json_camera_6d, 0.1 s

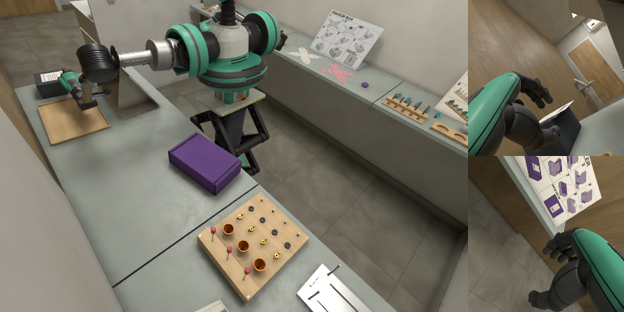R -192 -675 1418, -44 45 78, -69 38 -61, 62, tips 15 8 124, 21 85 126, 4 86 125, -12 85 122, -27 88 109. L -771 -355 1129, -65 -16 75, 26 87 41, 36, tips 15 -21 124, 24 -72 125, 6 -72 125, -10 -40 66, -22 -39 60. Base. Camera 1574, 11 -68 -73
{"right": {"position": [-0.192, -0.675, 1.418], "rotation": [0.570, 0.809, -0.146, -0.695, 0.379, -0.611], "gripper": 0.062, "thumb": [0.015, 0.008, 0.124], "index": [0.021, 0.085, 0.126], "middle": [0.004, 0.086, 0.125], "ring": [-0.012, 0.085, 0.122], "little": [-0.027, 0.088, 0.109]}, "left": {"position": [-0.771, -0.355, 1.129], "rotation": [0.718, -0.463, 0.520, 0.263, 0.872, 0.414], "gripper": 0.036, "thumb": [0.015, -0.021, 0.124], "index": [0.024, -0.072, 0.125], "middle": [0.006, -0.072, 0.125], "ring": [-0.010, -0.040, 0.066], "little": [-0.022, -0.039, 0.060]}, "base": [0.000, 0.000, 0.000]}

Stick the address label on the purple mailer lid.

{"right": {"position": [-0.192, -0.675, 1.418], "rotation": [0.569, 0.809, -0.146, -0.695, 0.379, -0.611], "gripper": 0.062, "thumb": [0.015, 0.008, 0.124], "index": [0.021, 0.084, 0.126], "middle": [0.004, 0.086, 0.125], "ring": [-0.012, 0.086, 0.122], "little": [-0.027, 0.087, 0.109]}, "left": {"position": [-0.770, -0.356, 1.129], "rotation": [0.718, -0.463, 0.520, 0.262, 0.872, 0.413], "gripper": 0.034, "thumb": [0.015, -0.021, 0.124], "index": [0.024, -0.071, 0.125], "middle": [0.006, -0.072, 0.125], "ring": [-0.010, -0.040, 0.066], "little": [-0.021, -0.039, 0.060]}, "base": [0.000, 0.000, 0.000]}
